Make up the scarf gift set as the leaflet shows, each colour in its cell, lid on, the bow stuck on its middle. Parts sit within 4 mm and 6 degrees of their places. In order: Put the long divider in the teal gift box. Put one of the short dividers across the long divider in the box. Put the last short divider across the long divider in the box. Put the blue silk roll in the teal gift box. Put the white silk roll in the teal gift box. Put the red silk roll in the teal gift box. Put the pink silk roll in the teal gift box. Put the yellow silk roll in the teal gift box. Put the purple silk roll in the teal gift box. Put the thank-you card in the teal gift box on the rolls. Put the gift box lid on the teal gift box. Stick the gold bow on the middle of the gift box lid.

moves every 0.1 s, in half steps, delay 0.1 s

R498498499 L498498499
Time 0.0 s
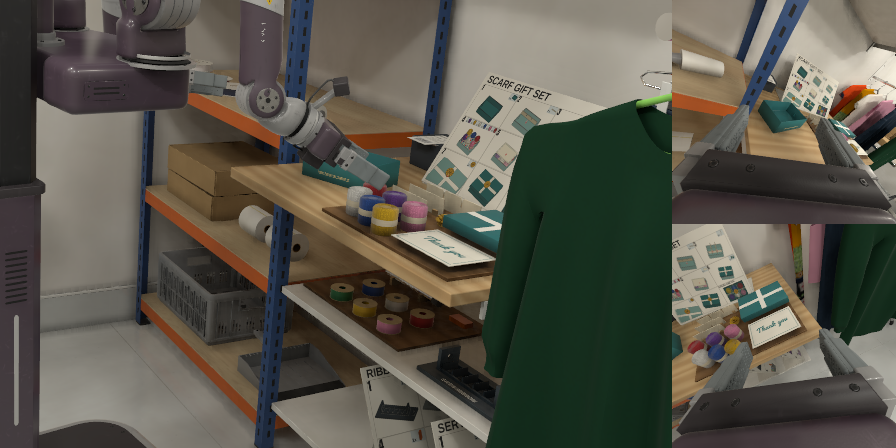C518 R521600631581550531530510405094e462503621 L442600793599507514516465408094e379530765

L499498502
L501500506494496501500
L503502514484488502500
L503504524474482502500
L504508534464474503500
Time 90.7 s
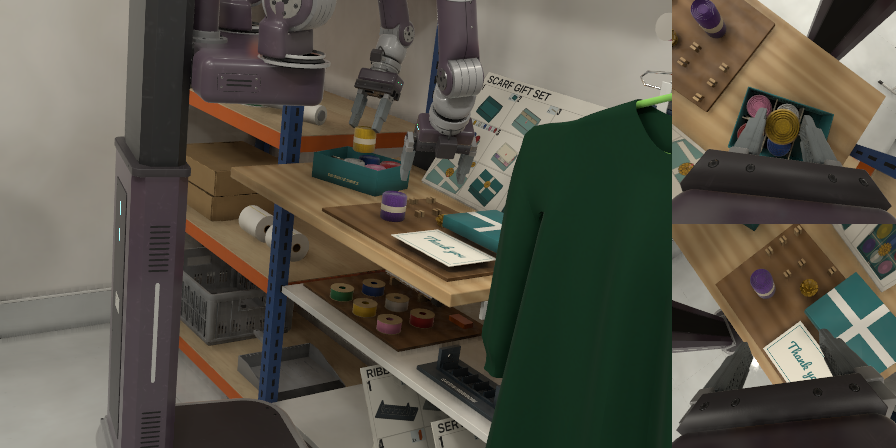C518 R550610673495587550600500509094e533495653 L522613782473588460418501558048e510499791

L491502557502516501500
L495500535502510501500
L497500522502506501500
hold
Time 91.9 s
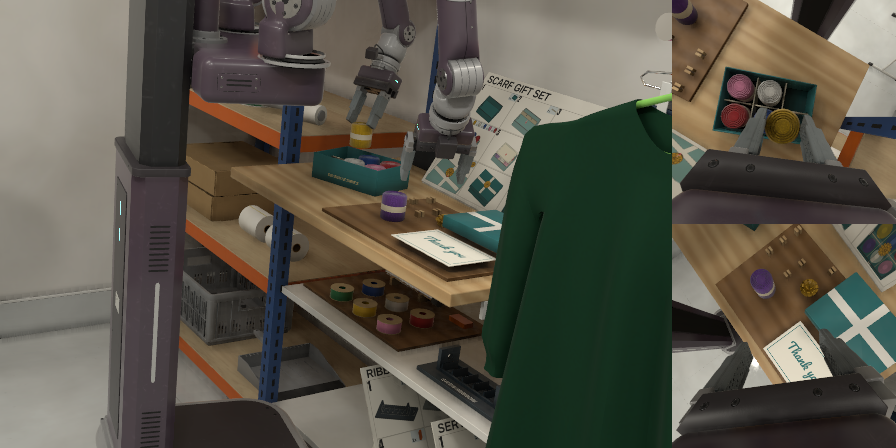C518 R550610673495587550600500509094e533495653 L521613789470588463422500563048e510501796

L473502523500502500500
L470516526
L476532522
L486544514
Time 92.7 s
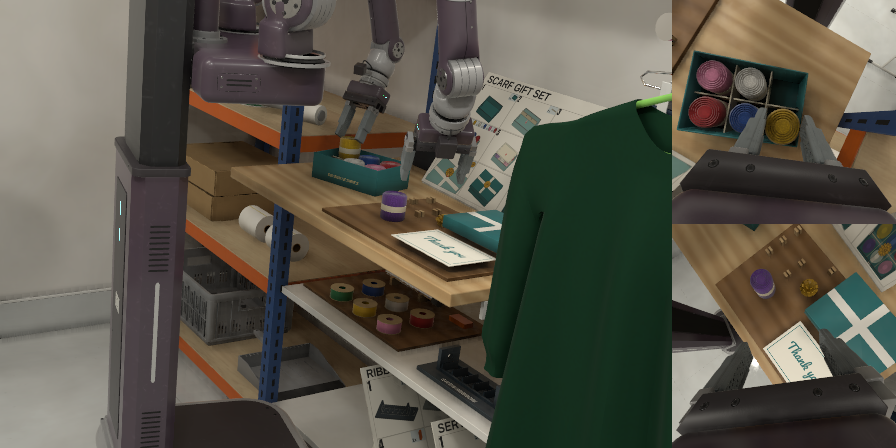C518 R550610673495587550600500509094e533495653 L516625794469587463423500564048e511511802

L498514499
L497506501
hold
hold
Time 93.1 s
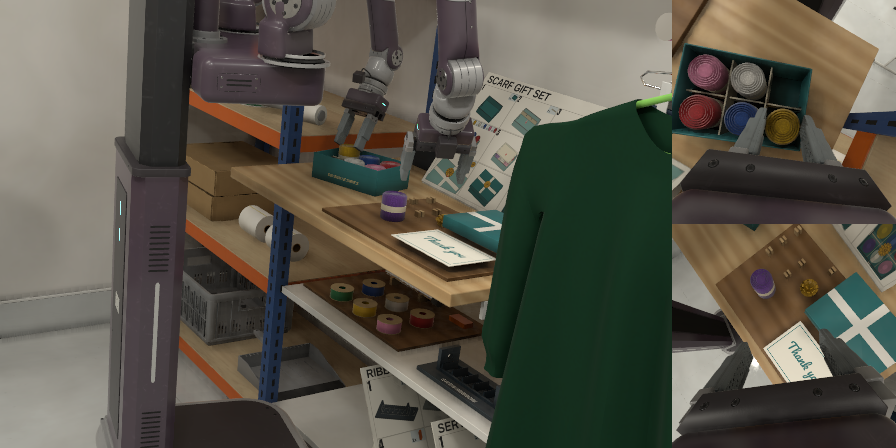C518 R550610673495587550600500509094e533495653 L516628794470588463423500564048e511513802

L500498500
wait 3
L498498499
hold
hold
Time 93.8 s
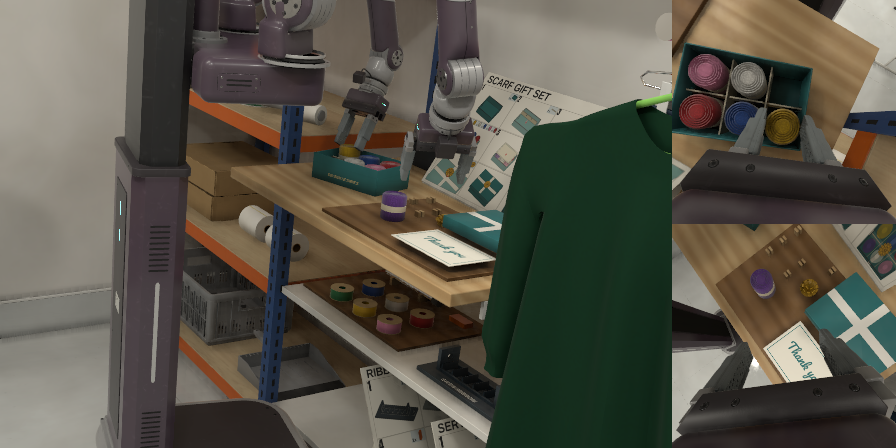C518 R550610673495587550600500509094e533495653 L516628794470588463423500564048e511513802

L498500499500500500510
L498500499500500500505
L498496499
L498478499
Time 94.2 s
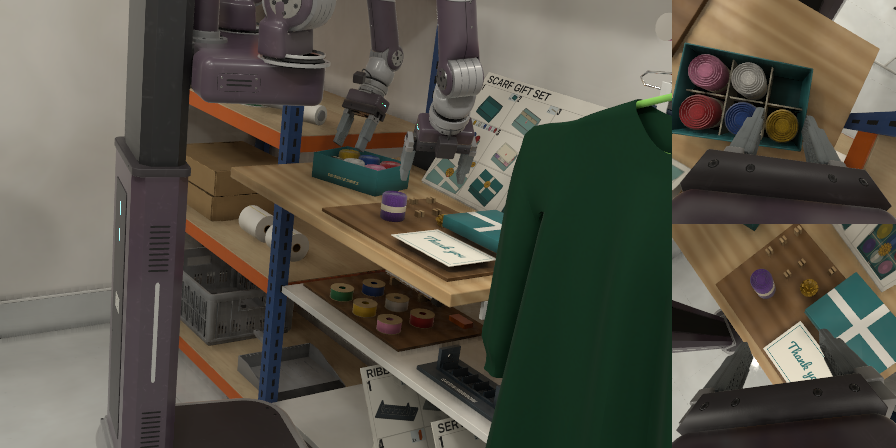C518 R550610673495587550600500509094e533495653 L516628794469588463423500564053e511513802

L499462494500498500500
L505458475500490500500
L511464447500480500500
L517478425500470500500
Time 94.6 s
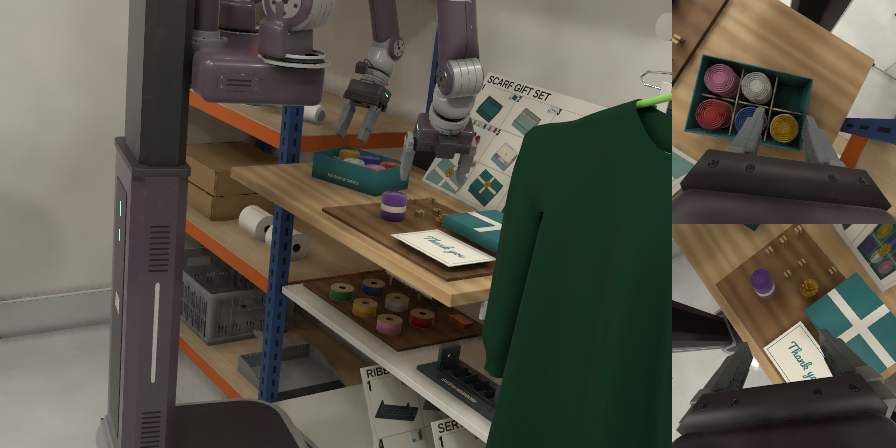C518 R550610673495587550600500509094e533495653 L517621788472588461419500558053e510506798

L521488411500464500508
L522494406498462499500
L523496405498462499500
L522496406498462499500
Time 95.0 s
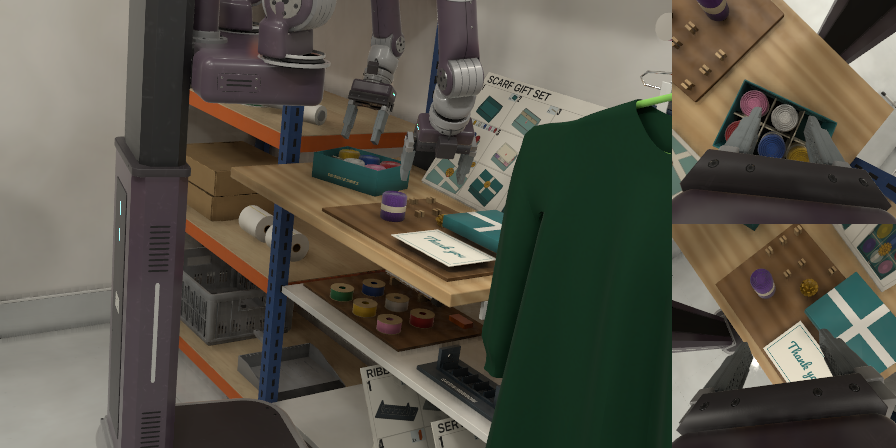C518 R550610673495587550600500509094e533495653 L522619769483588456406499535061e512502787

L524496407498462499500
L524496407498462499500
L524494407498462499500
L524494407498462499500
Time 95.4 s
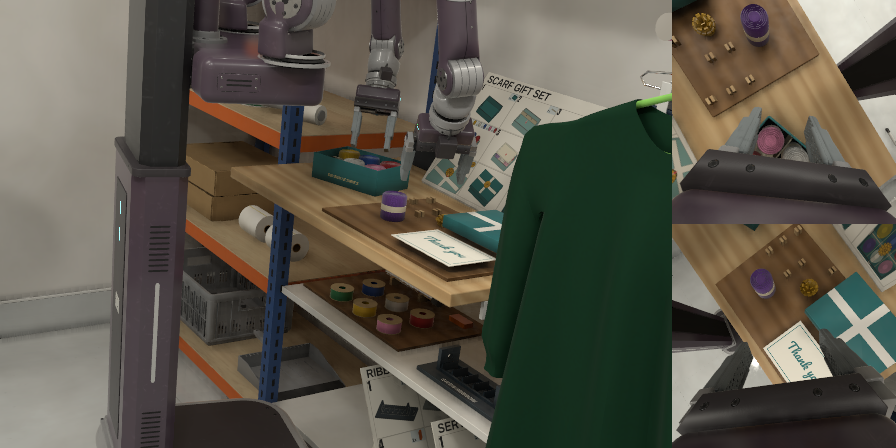C518 R550610673495587550600500509094e533495653 L527619750495588454400499509061e512500774

L523494409499462497500
L523496409499462497500
L523494409498462499500
L523494409498462499500
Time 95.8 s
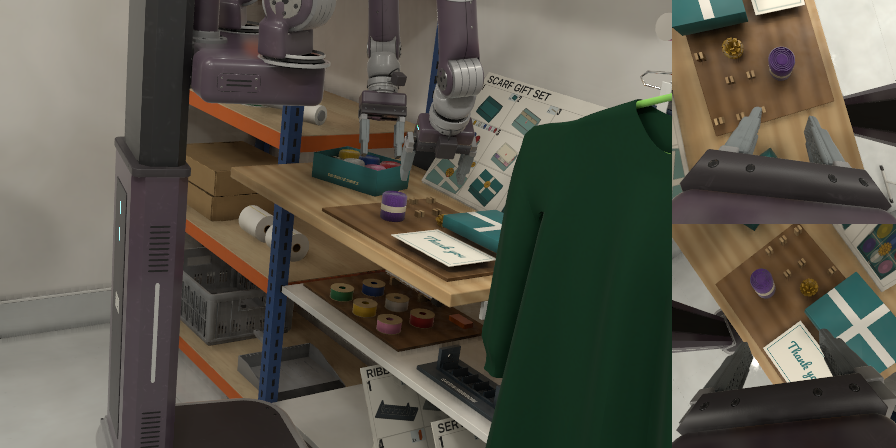C518 R550610673495587550600500509094e533495653 L532618731508589455402499482061e510500759

L524494410498462499500
L522496414498464499500
L521498422498468499500
L515504445499474497500
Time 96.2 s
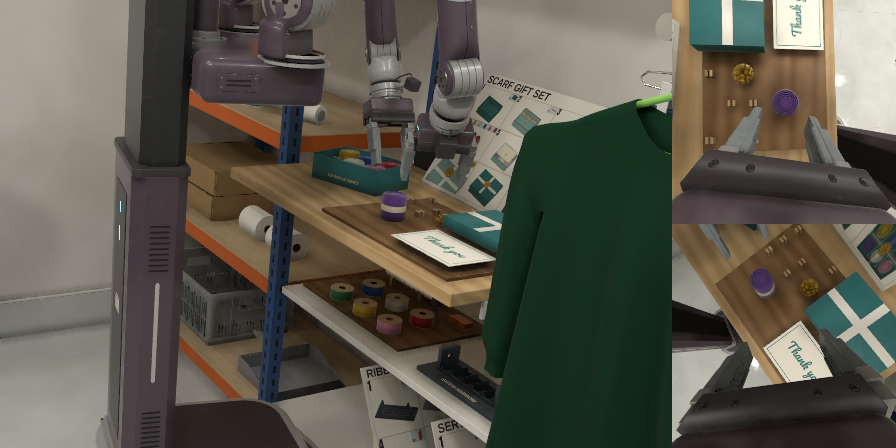C518 R550610673495587550600500509094e533495653 L537618713519589458409500458061e505500745

L510510468499480497500
L503512485498488499500
L501510496500494500500
L500506500
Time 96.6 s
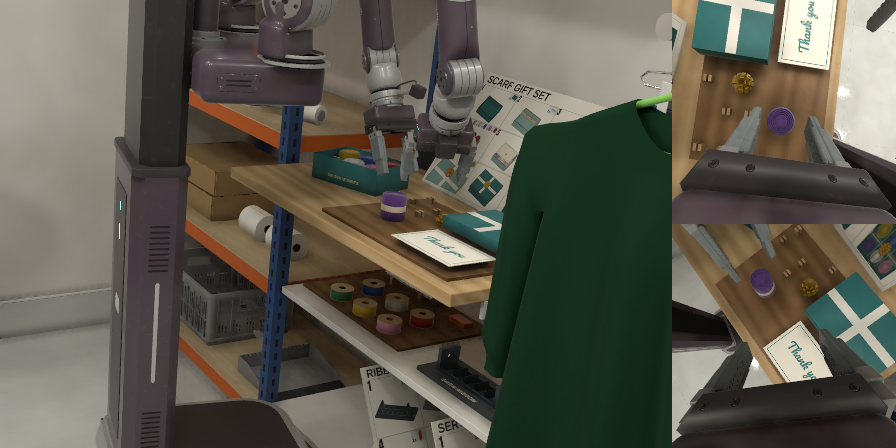C518 R550610673495587550600500509094e533495653 L539620708524589460414500449061e503503741

L497502501500498500500
hold
hold
hold
L500512500
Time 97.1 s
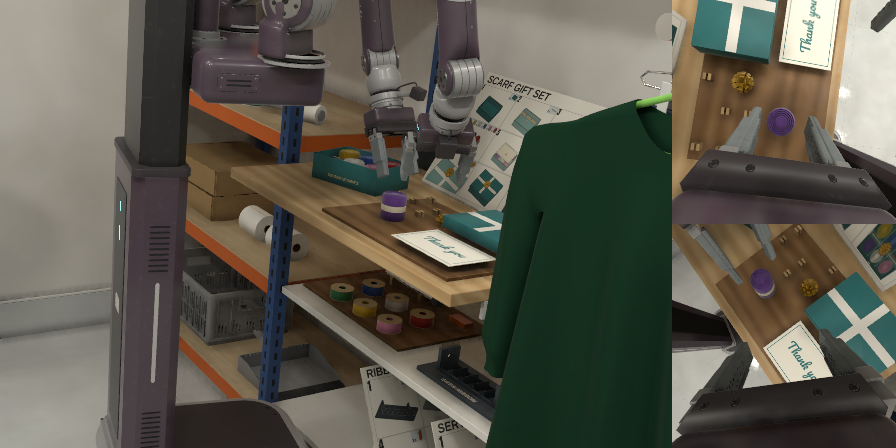C518 R550610673495587550600500509094e533495653 L539621708524589460414500448061e503504741

L502524497
L501530496
L499528497
L497524501
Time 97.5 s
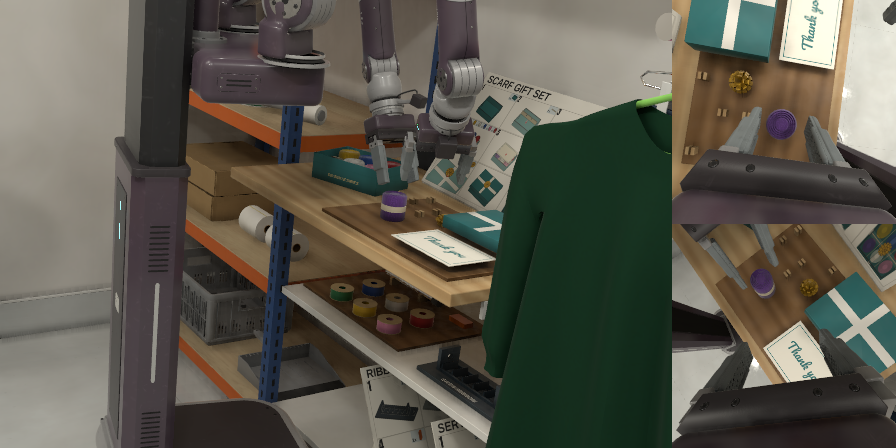C518 R550610673495587550600500509094e533495653 L540627707524589460414500448061e505509740

L497520501
L500514500
L497510501
L497504501
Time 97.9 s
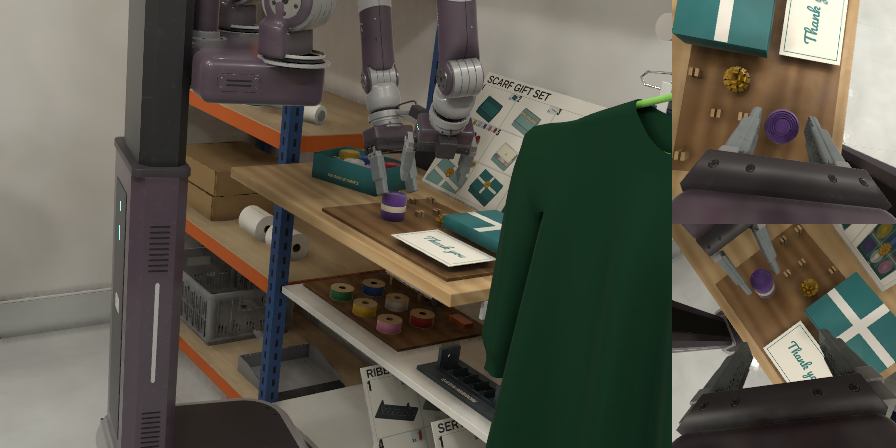C518 R550610673495587550600500509094e533495653 L540630707524589460414500448061e506513739

hold
hold
L499498502498500499482
hold
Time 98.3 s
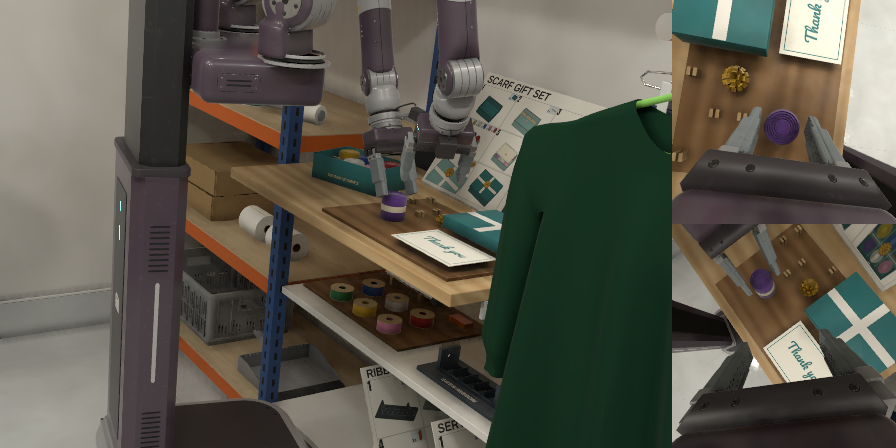C518 R550610673495587550600500509094e533495653 L540631707524588460414500448049e506513739

hold
L497498501
hold
L497498501500500500494
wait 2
L497480501
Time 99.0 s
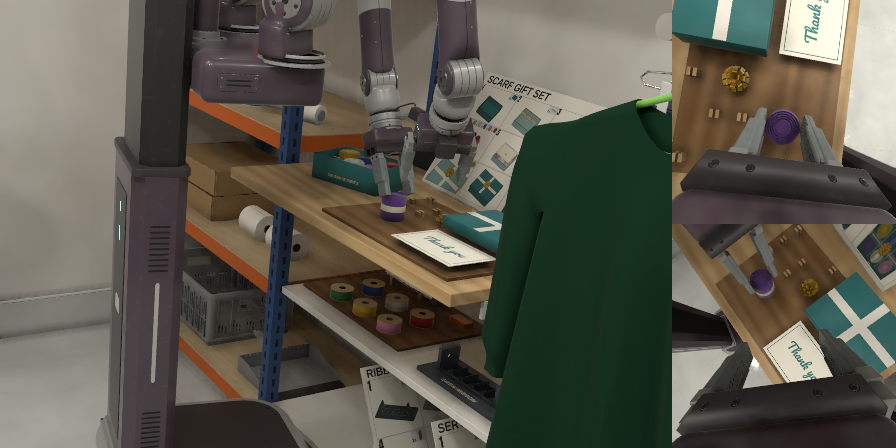C518 R550610673495587550600500509094e533495653 L540631707524588460414500448048e506513739

L496456502
L496428502
L496412507500502500500
L492422523500512500500
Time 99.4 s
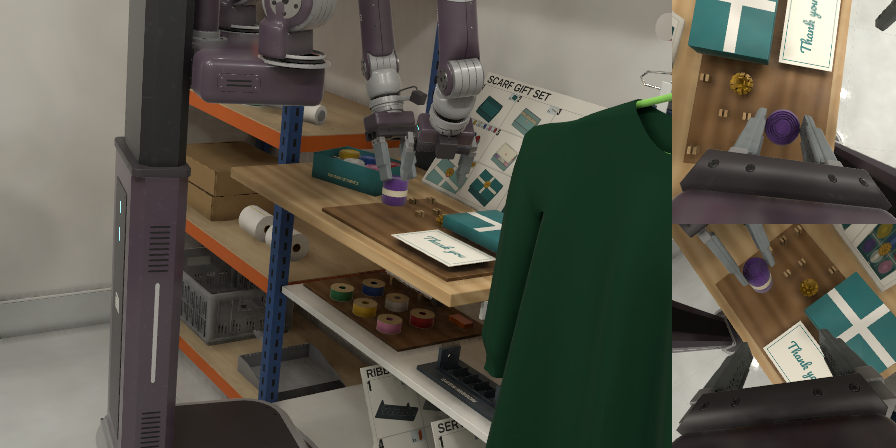C518 R550610673495587550600500509094e533495653 L539617707524588460414500449048e502501741

L486444546500522500500
L481472564502530501500
L479492575502534501500
L476504583499536502500
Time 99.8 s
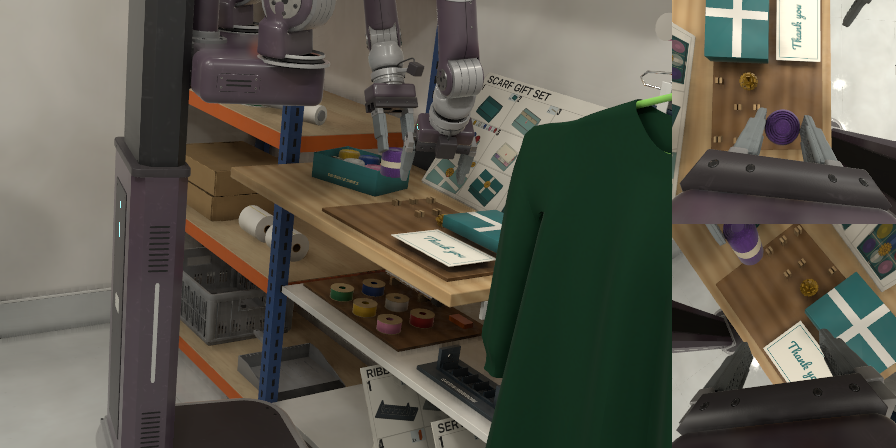C518 R550610673495587550600500509094e533495653 L536610719516588456406501466048e504493751

L475504584499538502500
L475504584502538501500
L475504584502538501500
L475504584502538501500
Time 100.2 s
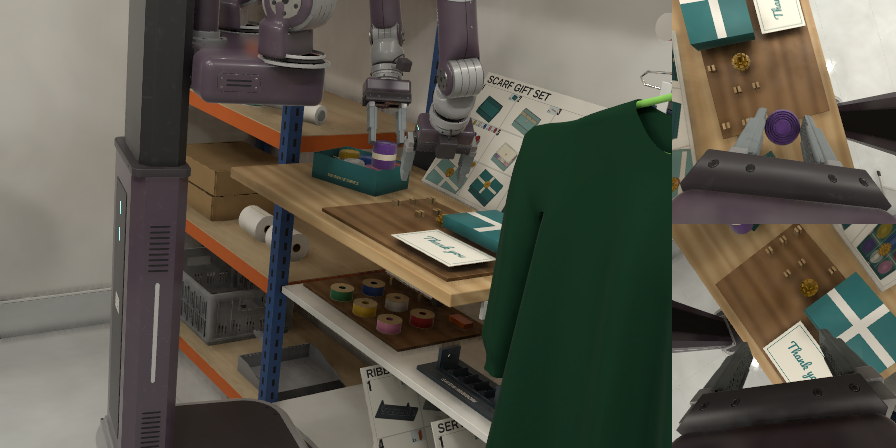C518 R550610673495587550600500509094e533495653 L532611736504588453400500492048e508494764

L473504583502538501500
L475506584500538500500
L475504587500538500500
L474504586502538501500
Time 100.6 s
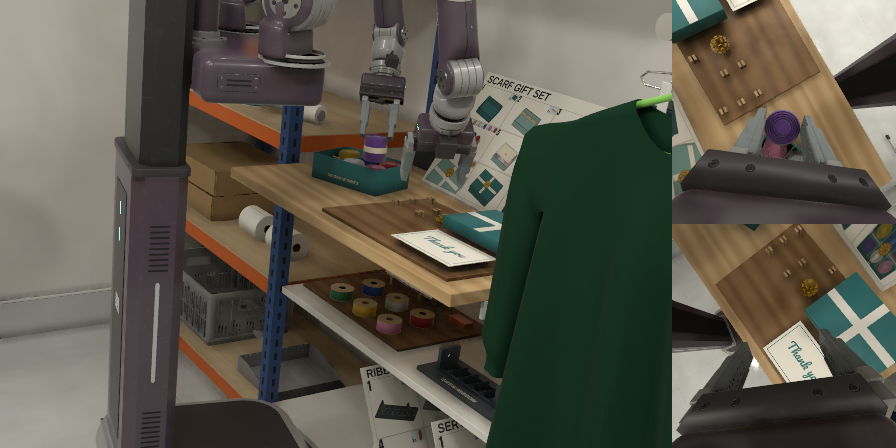C518 R550610673495587550600500509094e533495653 L527612756490588453403501522048e510495777

L474504586502538501500
L476504585502538501500
L476504585502538501500
L476504583502538501500
